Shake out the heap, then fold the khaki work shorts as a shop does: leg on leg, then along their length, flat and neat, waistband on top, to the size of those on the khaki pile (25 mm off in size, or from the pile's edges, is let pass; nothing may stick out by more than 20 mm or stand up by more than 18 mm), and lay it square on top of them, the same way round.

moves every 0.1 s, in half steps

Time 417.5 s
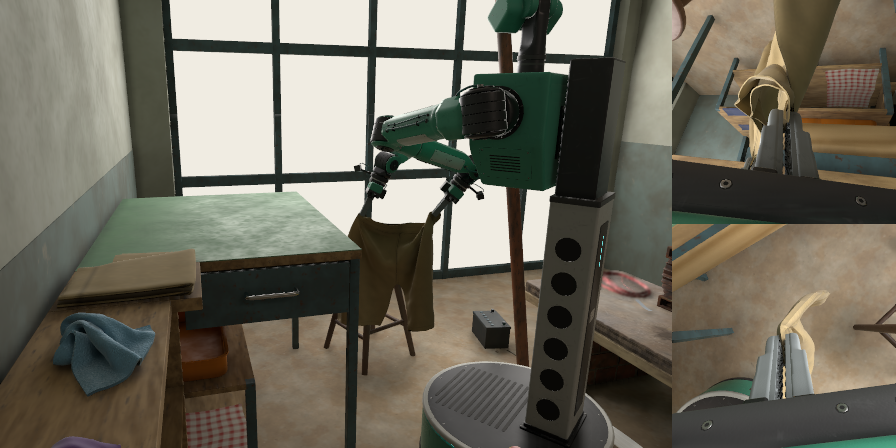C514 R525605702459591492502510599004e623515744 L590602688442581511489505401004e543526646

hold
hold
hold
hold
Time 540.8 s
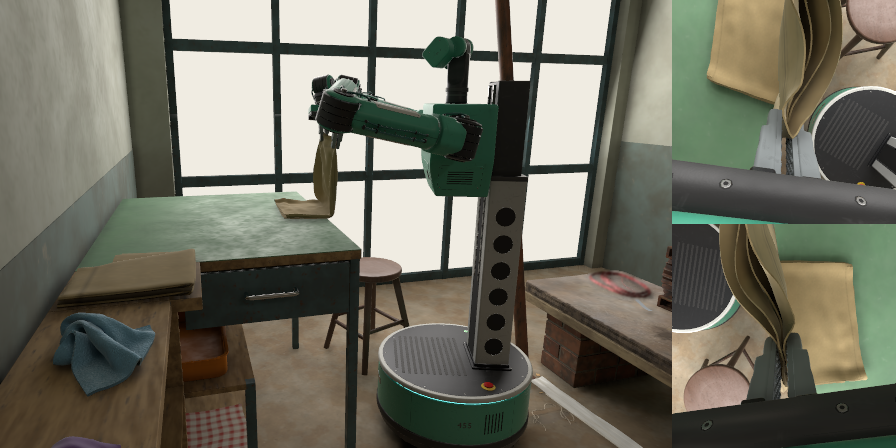C514 R489538720503594465404492472007e538508816 L498542689483594531596508528005e502507582

R453510483505500488500e460494461 L457508483505498488500
R445512478505500490500e455500455 L449510481505498488500
R441514478505500490500e451504449 L445512478503500488500
R439516478505500488500e452506445 L443514478503500488500
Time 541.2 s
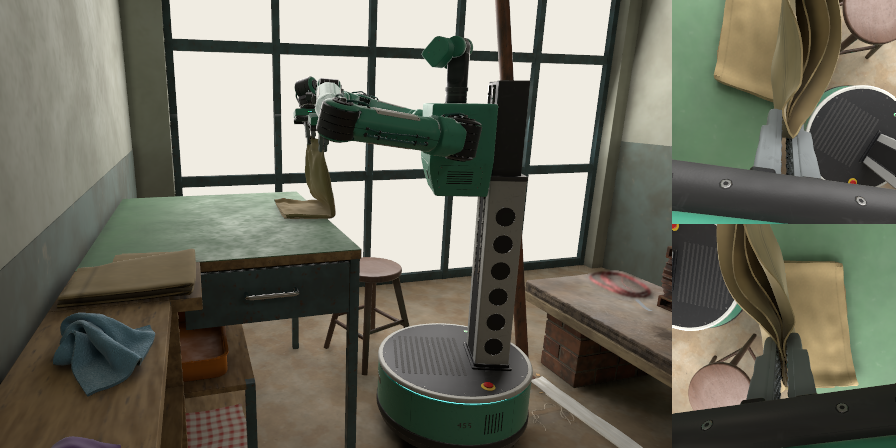C514 R477541716511594468404501471007e529507807 L487545685492594533596499528005e503513578

R441518480505502488500e456506445 L445516480503500490500
R445522482505502490500e459510447 L449520483505500490500
R451526485503500492500e465510452 L453526485503500492500
R453534485503500492500 L455532485503500492500
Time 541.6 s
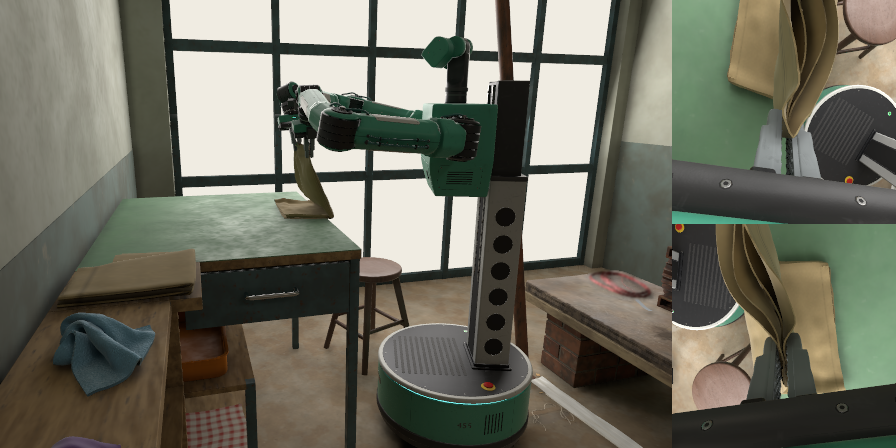C514 R465546712518594469404509472007e521509796 L475551681498594535596491528005e503519576

R453540487503500492500 L455538487503500490500
R453544487503500492500 L457540487503498490500
R455548487505500492500 L459544487503498492500
R459550487504500494500 L461546487502500494500
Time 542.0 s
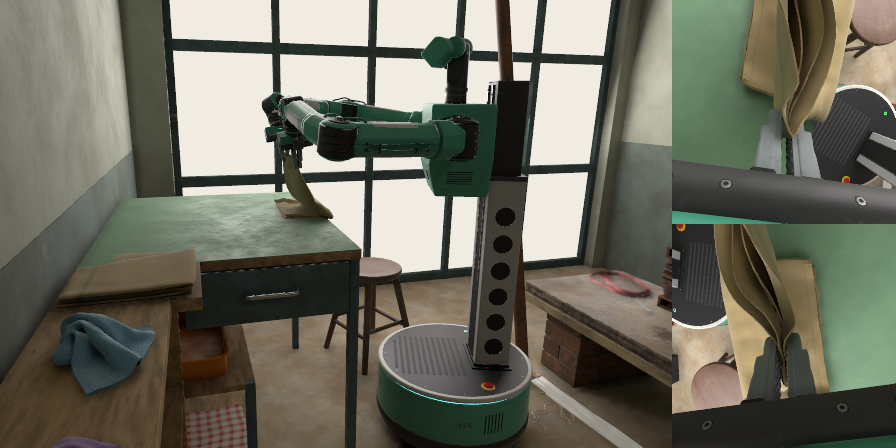C514 R456555709524593471405515472007e514514785 L467559679504593537595485529005e502525576

R461552487502500496500 L463550488502500496500e498526504
R463554490 L467554490502500496500
R467558490502500498500 L467554490502500496500
R470558492502500496500e479528449 L470554492500500496500
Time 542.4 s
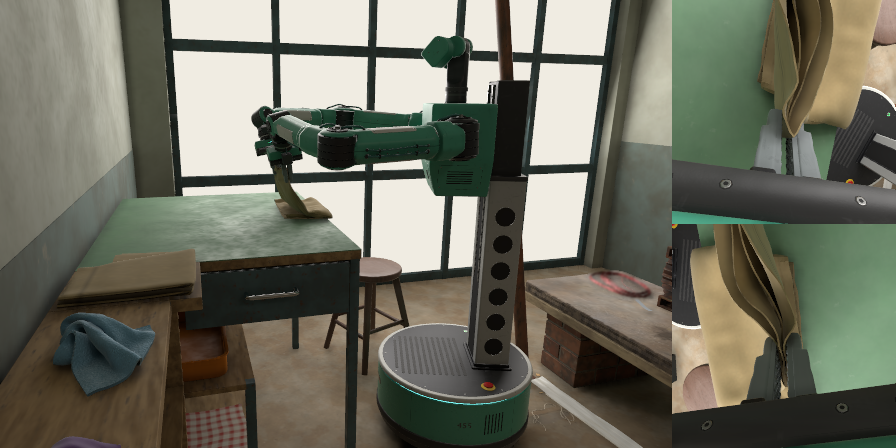C514 R446569706527592473406519472007e509520776 L458572676508592538594481528005e502531576

R472554492502500496500 L474552492500500496500
R478550495 L480550493
R482550495 L482546495
R486546495 L486544497
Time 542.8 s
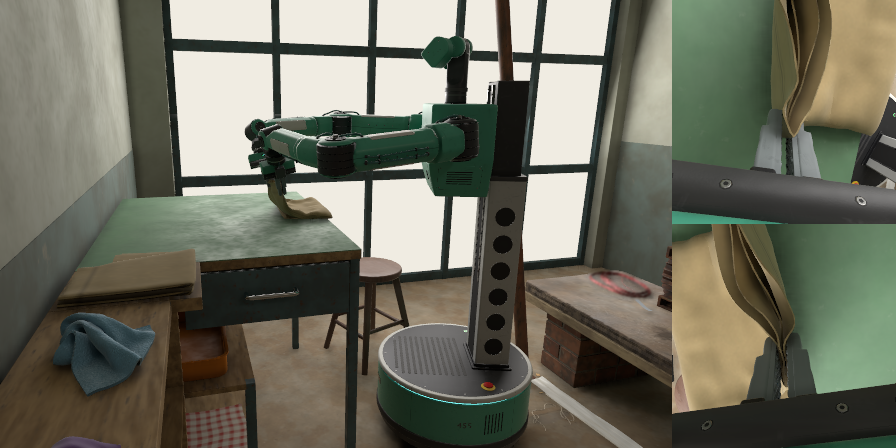C514 R441580705528592473406521472007e507526768 L453583675509592538594479528005e502537578

R488544495 L488542497
R488540497 L488538497
R490538497 L490534497
R490536499 L490534497
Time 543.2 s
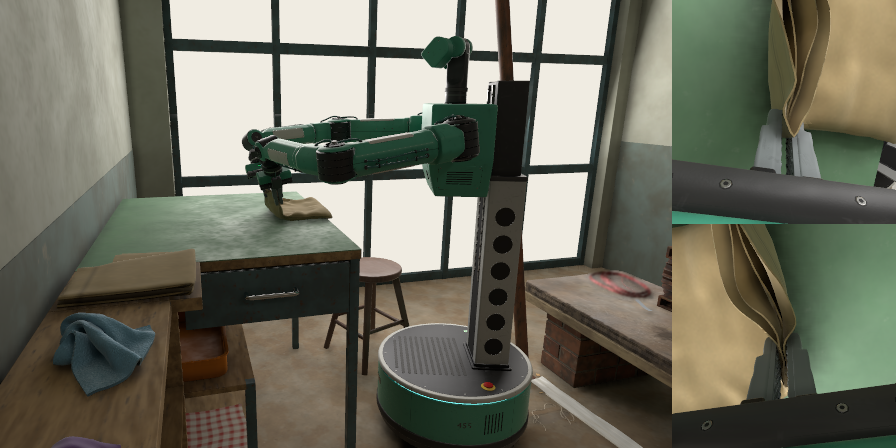C514 R438589704528592473406521472007e506531764 L450591674509592538594479528005e502541579

R492536497500500502500e498518474 L492534497500500502500
R492534497500500504500e497514478 L492532497500500504500
R494530500500500504500 L492528497
R496524500500500504500 L496522498500500504500
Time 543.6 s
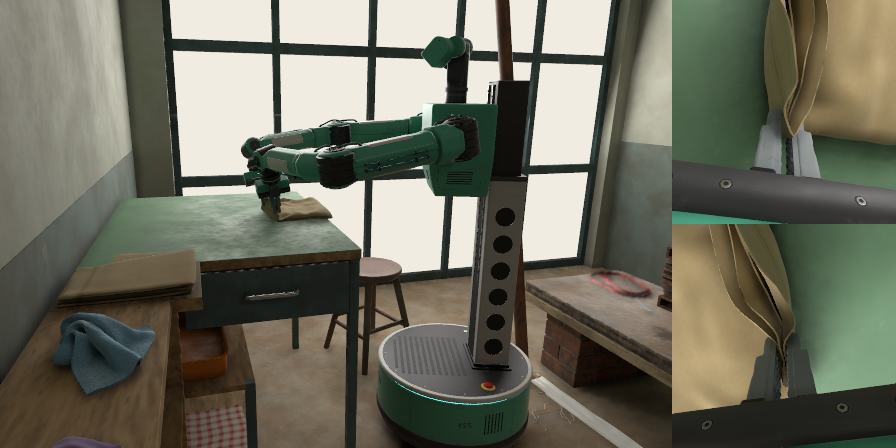C514 R436596703526592472406518472007e505534761 L448598673507592538594481528005e502544579

R498514498 L498512500
R502506500500500502500 L500504500
hold
hold
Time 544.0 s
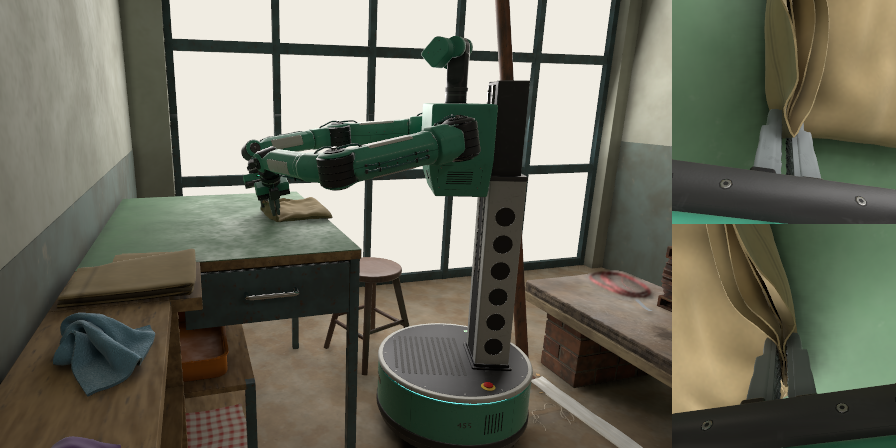C514 R435598703525593472405517472007e505536761 L448599673506592538594482528005e502545579

hold
hold
hold
L502498502
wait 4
R500498500 L500498500
R496498498500500498500 L496498500498500498500
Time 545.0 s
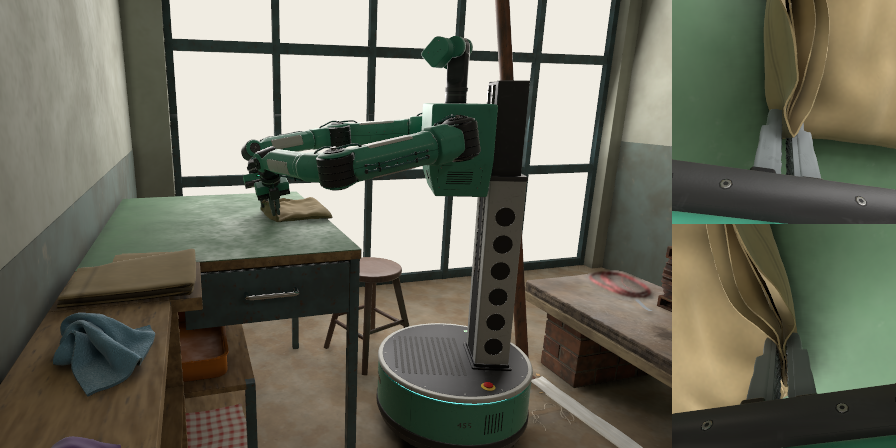C514 R435598703525593472405517472007e505536760 L448599673506592538594483528005e502545580

R490500497 L490498497
R486500497500500498500 L484498495500500498500
R484498497502500498500 L484498495
R486496495502500498500 L484498495500500498500
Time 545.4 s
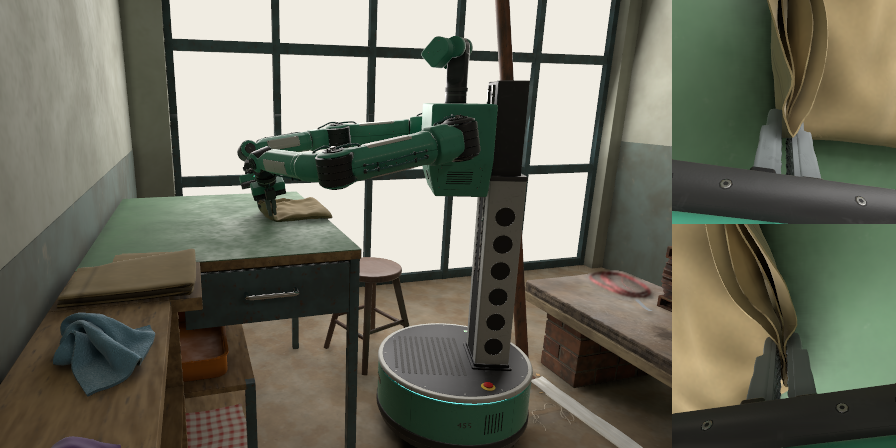C514 R432598703527592472406519472007e504536752 L444600673507592538594481528005e501545581

R490496495500500498500 L488498497500500496500
R494498500500500498500 L492498497
L496498500
L500498500
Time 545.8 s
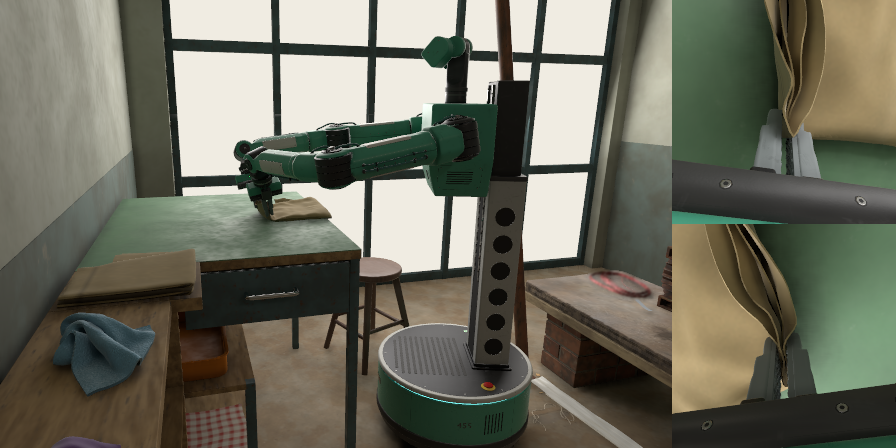C514 R429598702528592472406521472007e504537744 L442600672509592538594479528005e501545583

hold
hold
hold
hold
R508498503
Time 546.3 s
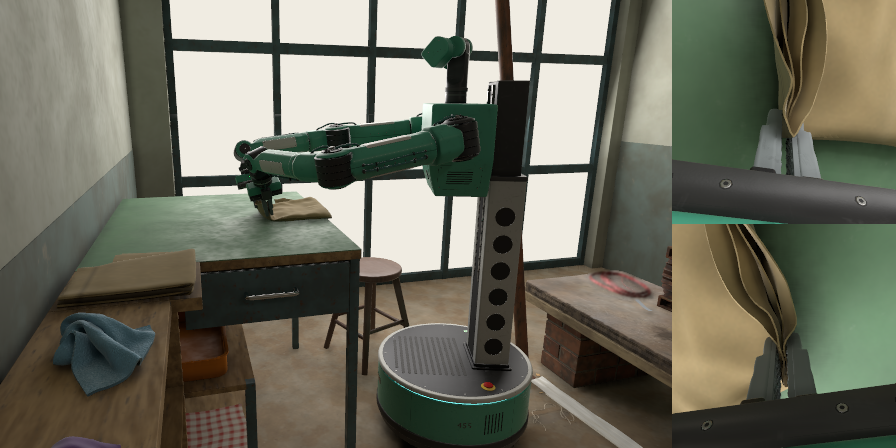C514 R430598702528592473406521472007e504537744 L442600672509592538594480528005e501545583

R510498503
R510498505
hold
hold
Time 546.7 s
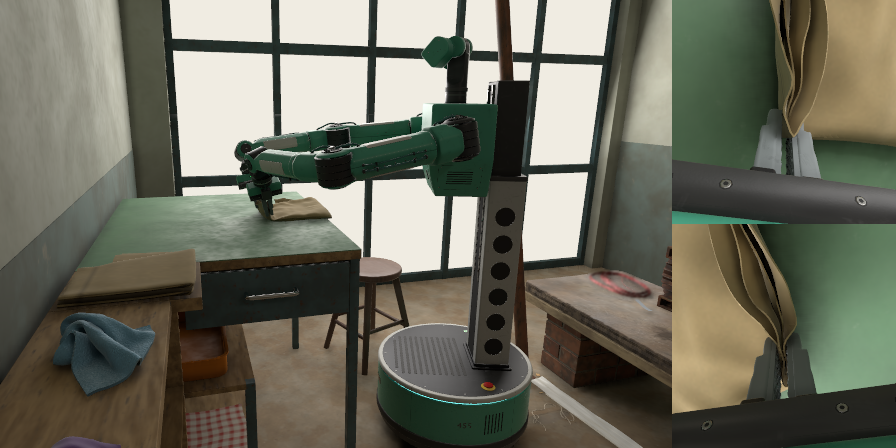C514 R430598702528592473406520472007e504537746 L442600672509592538594480528005e501545583

hold
hold
R506498500500500502523 L502498502500500502525
R504498500 L502498500500500504500
R502496500498500504500 L500498500500500504500
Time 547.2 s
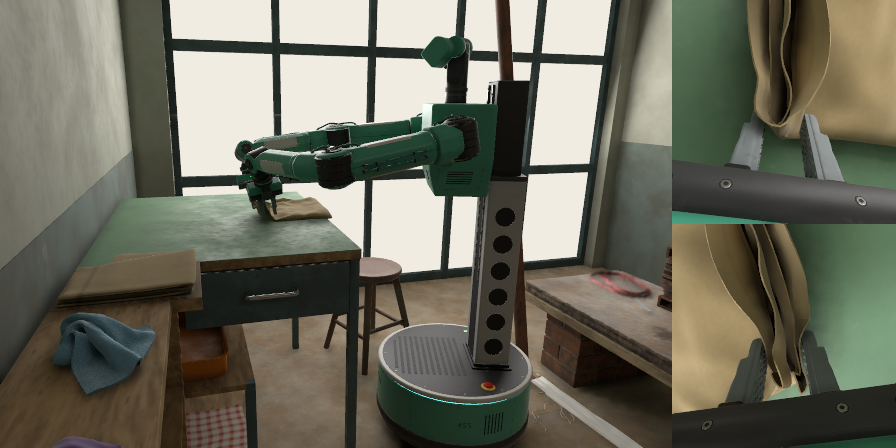C514 R430598702527592472406520472030e504537747 L442600672507592538594481528030e501545583

R504496496498500504500 L500496500500500504500
R504496500498500506500 L500496500498500504500
R502496500 L500496500498500506500
R496494500497500508500 L498496500497500508500
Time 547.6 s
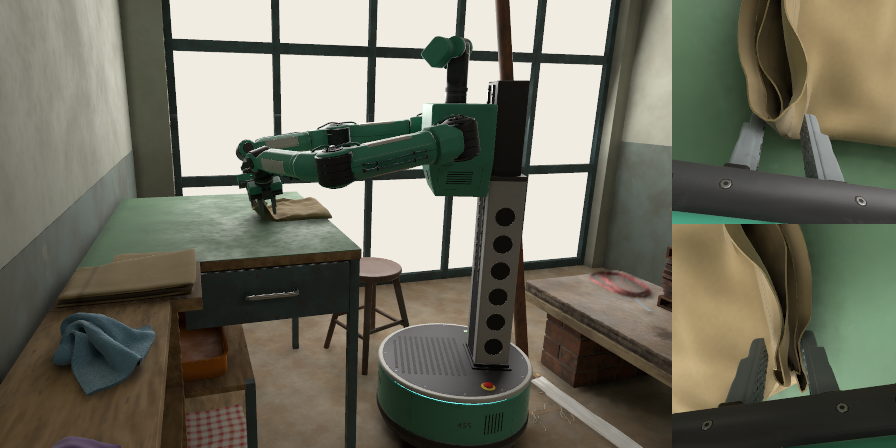C514 R429598702524593471405516472030e504537751 L442599672504593537595485528030e501544582

R494496496497500510500 L494496498497500510500
R490496497497500512500 L488496495497500512500
R486496497497500512500 L484498495497500512500
R482496495497500514500 L482498495497500512500
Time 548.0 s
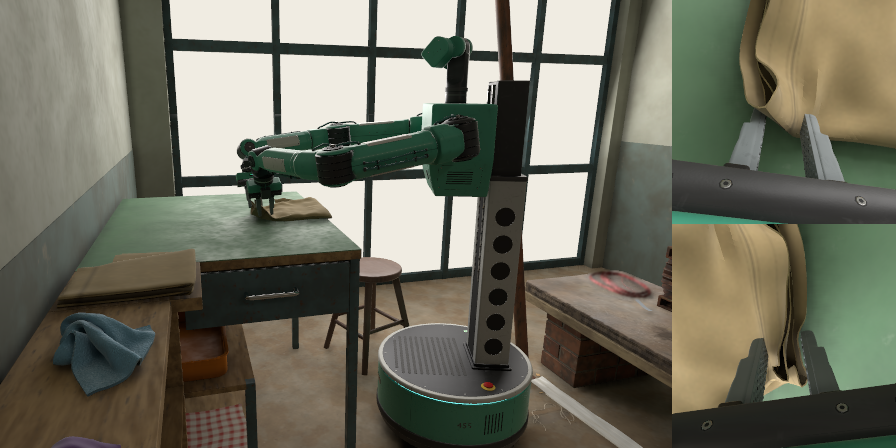C514 R426598701516594469404507472030e504536753 L438599671497594535596493528030e501543581

R482496495495500514500 L480496495497500512500
R482494495495500512500 L480494495495500512500
R482494495497500512500 L480494495495500512500
R484494493497500512500 L482494495497500512500
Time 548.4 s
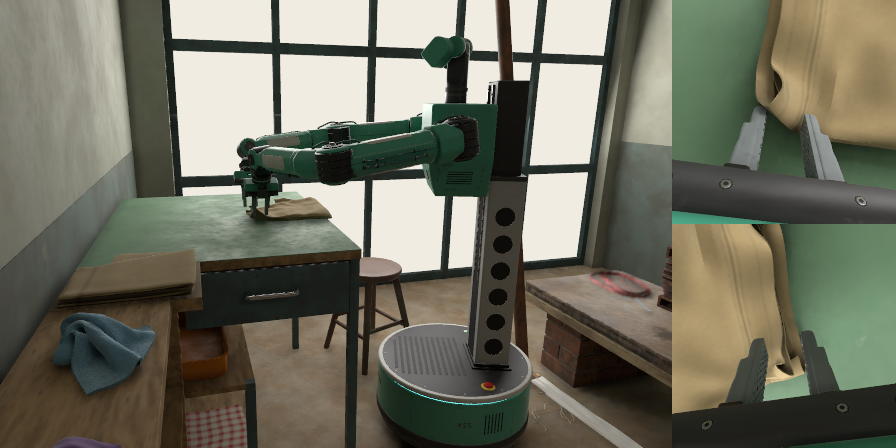C514 R422597699508594467404498472030e504536753 L434598670489594532596502528030e501542581

R488494495495500512510 L484494495497500514510
R490490497495500512500e502494506 L488490497497500514500
R492486497497500512500 L490486497497500512500
R492478497497500514500 L492480497495500512500
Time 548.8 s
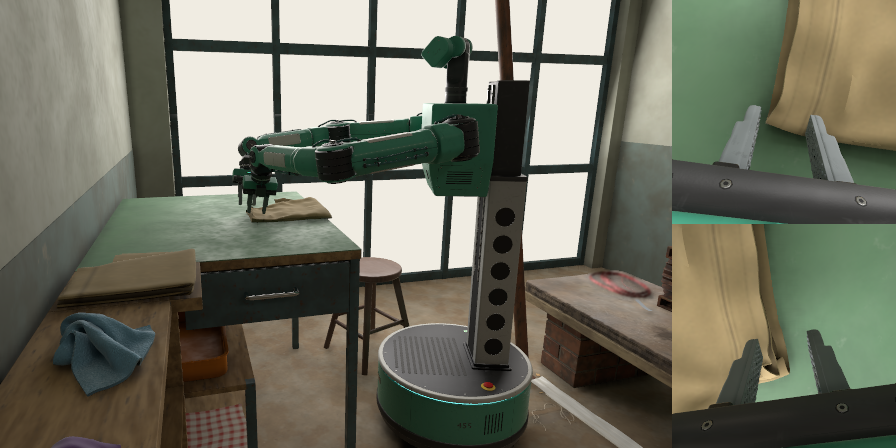C514 R419595698500593464405489472040e504535756 L431596669480593530595511528040e501541580

R494476498495500514500 L492476497495500512500
R494474500495500512500 L494472500497500514500
R498472500497500512520 L498470498497500514520e498478496
R508466501497500514500 L506466500495500514500e500476494
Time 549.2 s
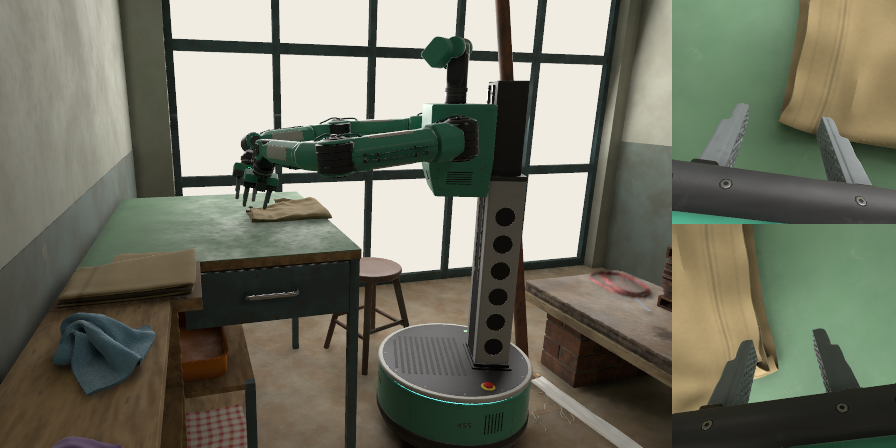C514 R417590698491592462406479472059e505533762 L430591668471592528594521527060e501537579

R518458505495500514500 L516458503495500514500
R529452510493500514500 L529454510495500514500
R539452511493500514500 L537452512495500514500
R543452511495500516500e524474566 L541450513497500516500e500486498
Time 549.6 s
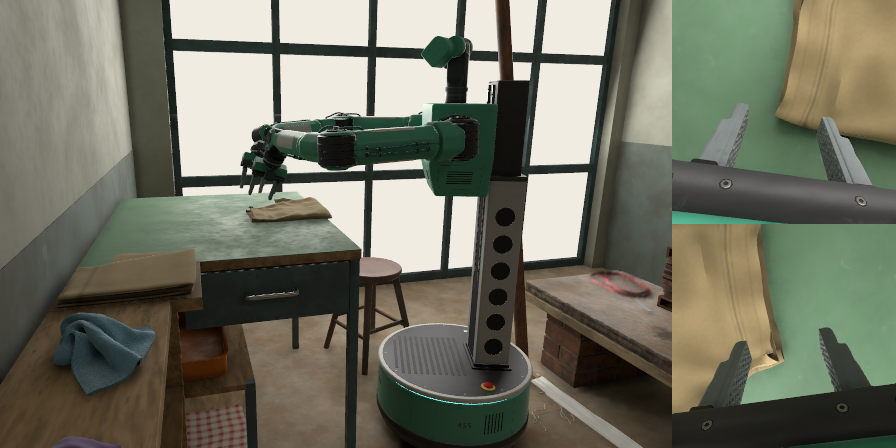C514 R423580700481589459409468474060e509528776 L435581670462589524591532526060e502532576

R541454511495500516500 L541454511497500516500e505478488
R534464508495498514500 L534464508497500514500
R522474505495498512500 L522474505495500512500
R512488503497500508500 L512488503497500508500
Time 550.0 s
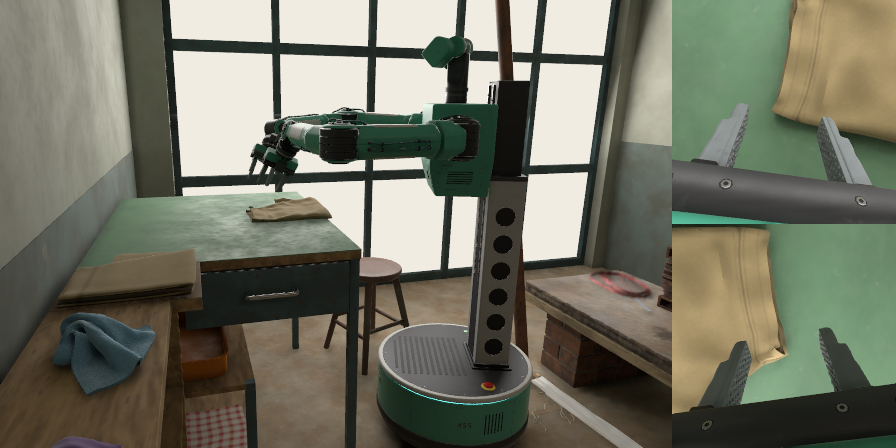C514 R429573702472585456413458475060e514523788 L441575672453585522587542525060e503527574

hold
hold
hold
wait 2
R500498500
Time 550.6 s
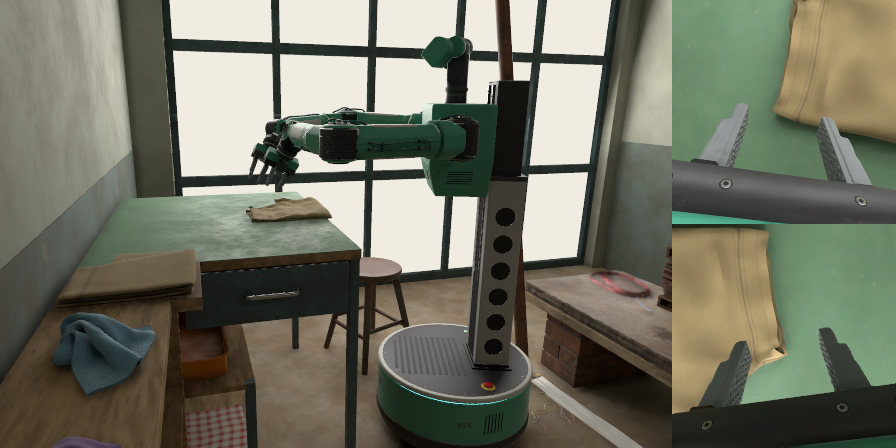C514 R429573702471585456413458475060e515523789 L441575672452585522587542525060e503527574

R498498500
hold
hold
hold
R508498507500500506540 L506498502498500506540
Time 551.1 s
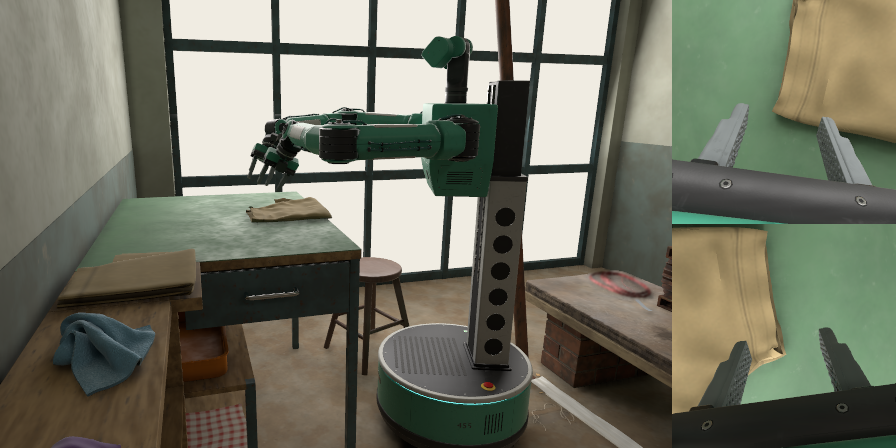C514 R429573702472585456413458475060e515523788 L441575672453585522587542525060e503527574

R511498515497500510500 L512498505495500510500
R520496527495500512500 L523498512495500512500
R530498536495500512500 L531496516497500514500
R539498549495498512500 L541498519497500514500
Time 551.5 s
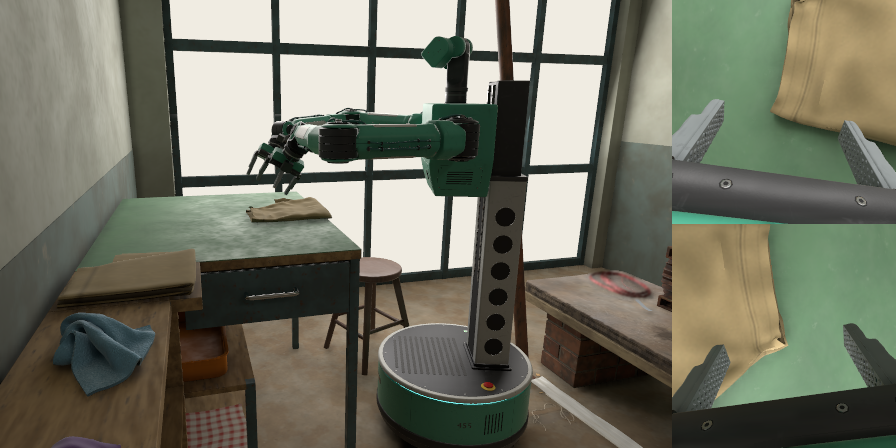C514 R432573707465582454417450476100e520524797 L445575674446581520583550524100e503527574

R546500555497498512500 L551500521495498512500
R552500562497500512500 L556500526495498512500
R556502564495500512500e562508570 L560500528495500514500
R560500566495500512500e568506569 L562502528497500512500
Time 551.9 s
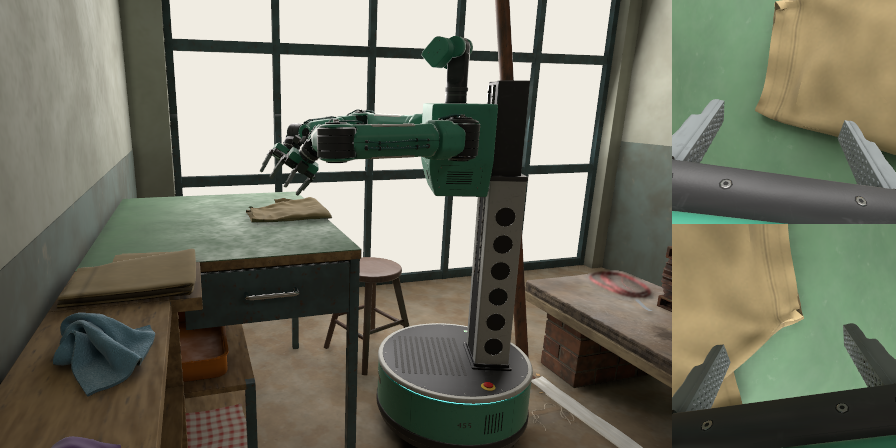C514 R442574720457577452422442477100e532526812 L456575679438577517578558523100e501527578

R562500564497500512500e574506567 L564502528497500512500
R562502560497500512500e572510559 L564504526495500512500
R561500552495498512500 L560500526495500512500
R559502544495498512500 L558500526497500512500
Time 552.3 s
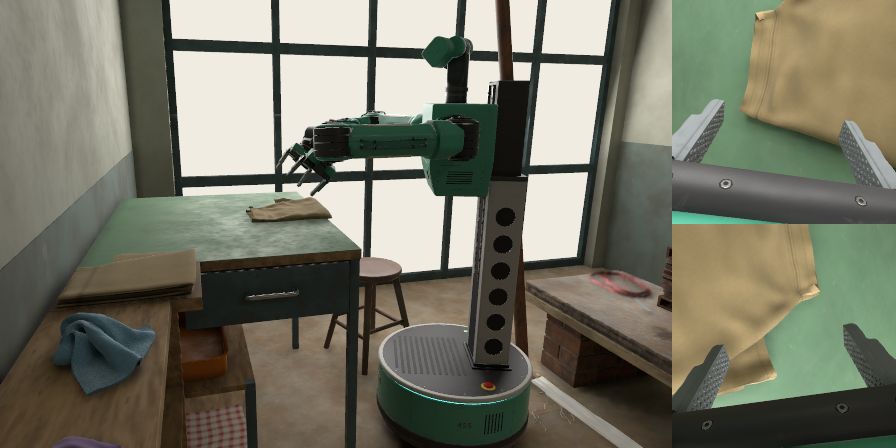C514 R455574733451571450427435479100e549527826 L469575685431571515573565521100e499528585

R558504536497500512500 L557504524497500512500
R556506528497500510500 L555506522495500512500e487504551
R557506522497500510500e531506516 L555508520495500512500e487502551
R561510518497500510500e527496512 L559512518497500510500e489508551
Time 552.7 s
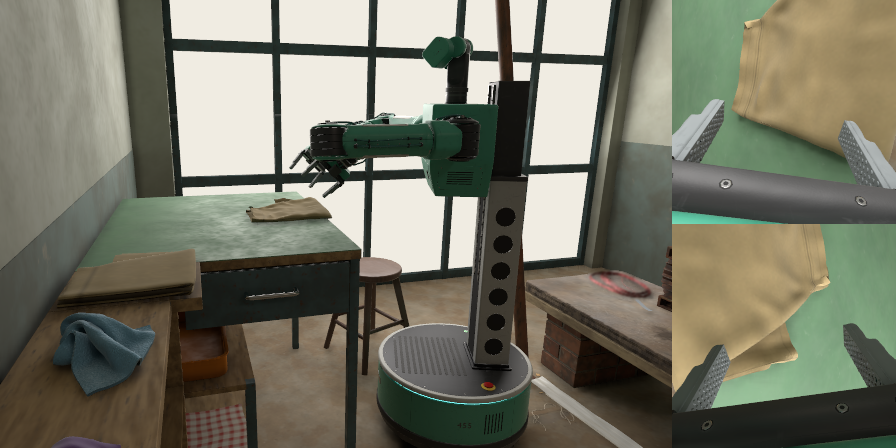C514 R467576740445566449433429480100e563529834 L481577690425565513567572519100e496529595

R565514516495498510500e565512524 L561514516497500510500e488496559
R567518516495498510500 L563520516497500510500e489474571
R563524516497500510500 L563524516497500510500e491456580
R555524510497500510500 L555526512497500510500e495458580
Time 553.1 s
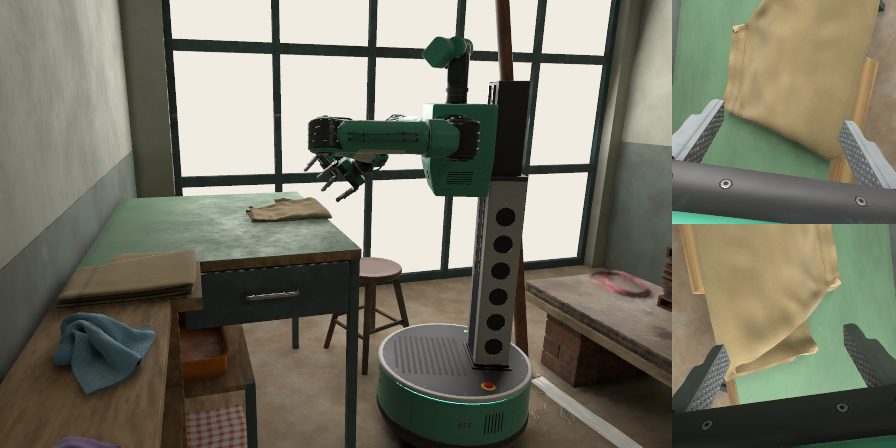C514 R480580744440560447439423482100e577531839 L494581694421560512561577518100e493524610

R548528507497500510500 L548528507497500510500e499476576
R536528504497500510500 L536528504497498508500e503480572
R524528502497498510500 L526530504497498508500e504478566
R516534499 L514534501e506478555
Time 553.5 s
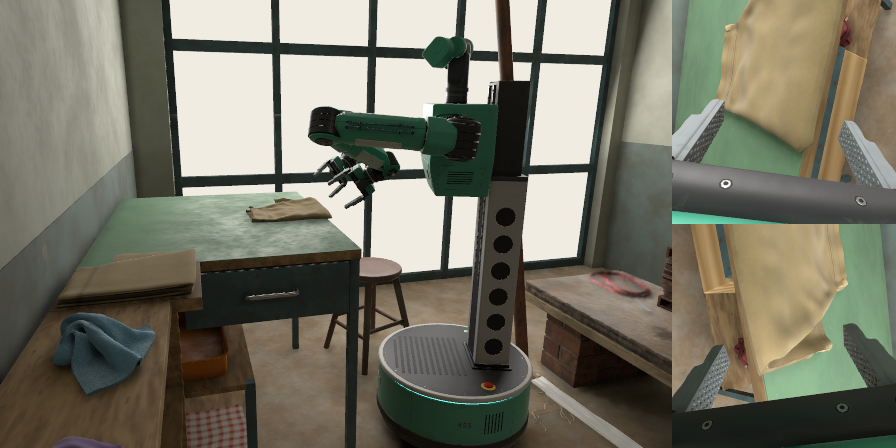C514 R487586746436555446445418483100e585534840 L502588696417554511555582517100e494519625

R508540497 L506540500498500502500e505484542
R504544496 L504544498e505490538
R504546498 L504546498e505492538
R504542498 L504542498e502504526
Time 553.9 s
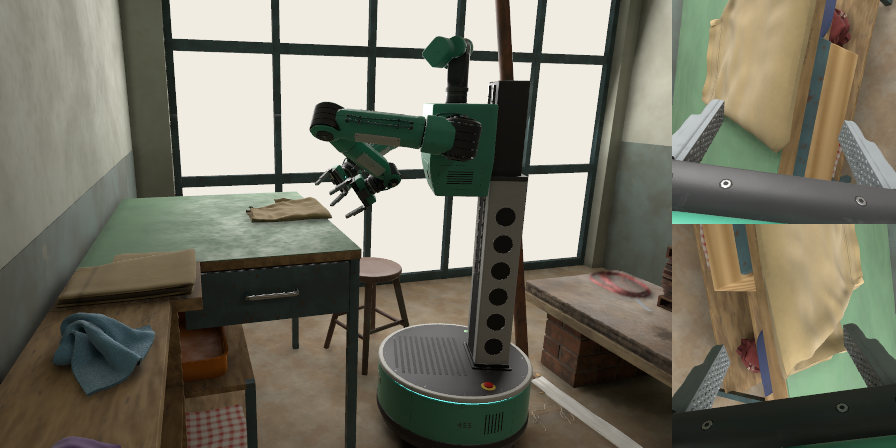C514 R488596746436554446445418483100e584537840 L502597696416553510554582516100e495516635

R502536498 L502536498e501516516
R492528495 L492530495
R482524493 L482524493
R473516488 L473518488
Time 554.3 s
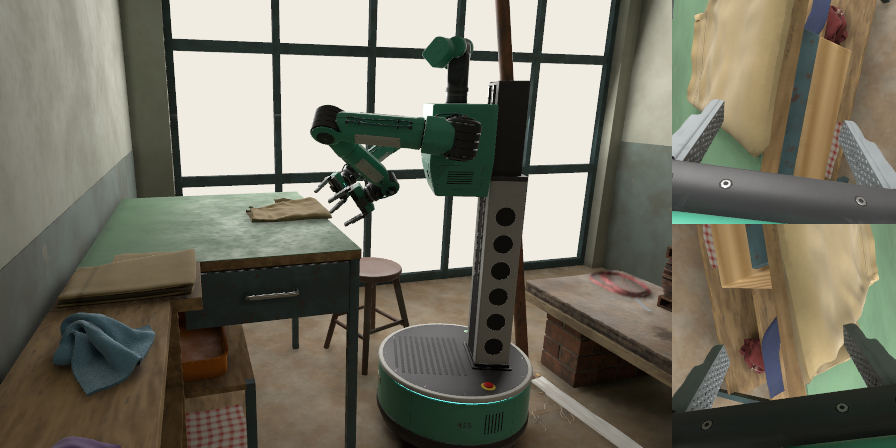C514 R486603745436554446445418483100e582541839 L501604695416554510555582516100e495520636

R467512488 L467512488
R467506488 L465506488
R469502488 L469502488
R469500490 L471500490
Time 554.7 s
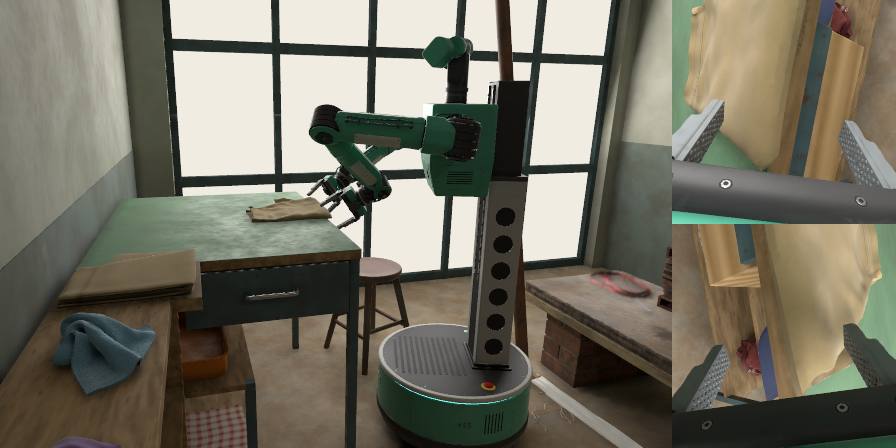C514 R479605743436554446445418484100e575543837 L493606693416554510555582516100e494519631

R471500488 L471500490
R478500493 L477500490
R486498493 L486498493e496504476
L494498496e497512482
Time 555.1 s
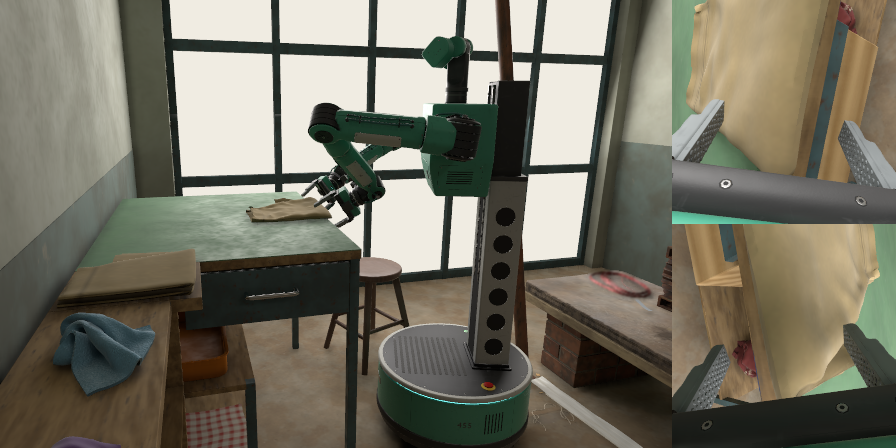C514 R474605741436554446445418484100e570544835 L488606692416554510555582516100e494518627

R498498498
hold
hold
hold
hold
